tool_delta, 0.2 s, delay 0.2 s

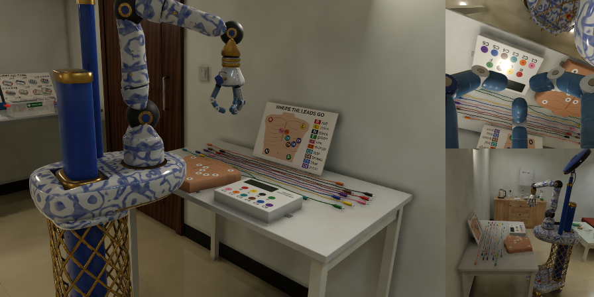R 28 240 1256, 0 100 0, -59 0 81, 26, tips 0 -23 133, 17 10 133, -17 10 133. Base. Camera 614, 1 28 96, 100 -3 0

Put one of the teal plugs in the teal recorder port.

R500500500500500500498t500503500i500500500m500500500 B503529523
